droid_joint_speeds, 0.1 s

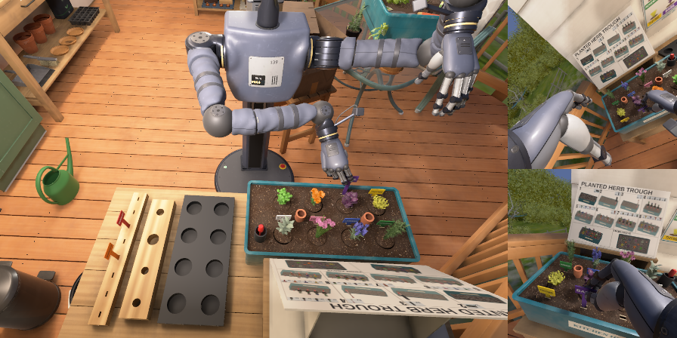R joints 86 -9 -91 92 31 -82 122, 504 243 1015, 24 49 -84, 97 -16 18, 0, tips 15 40 124, 24 53 126, 6 54 125, -10 43 56, -22 42 51. L joints 120 69 -65 101 91 -108 32, 439 373 1292, 0 0 -100, -100 0 0, 96, tips 15 12 123, 21 -106 124, 4 -106 125, -13 -107 122, -28 -104 102. Torso joints 678. Base. Camera 944 -97 1699, -57 5 -82, 4 100 4

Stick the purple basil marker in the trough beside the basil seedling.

[-0.02, 0.01, -0.11, -0.03, -0.03, 0.09, 0.07, 1.00, 0.000, 0.000, 0.000, 0.000, 0.000, 0.000, 0.000, 0.000, 0.000, 0.000, 0.000, 0.000, 0.000, 0.000, 0.000, -0.01, 0.01, 0.00, 0.01, 0.00, 0.01, 0.00, 0.00, 0.000, 0.000, 0.000, 0.000, 0.000, 0.000, 0.000, 0.000, 0.000, 0.000, 0.000, 0.000, 0.000, 0.000, 0.000, 0.004, 0.000, 0.000, 0.00]
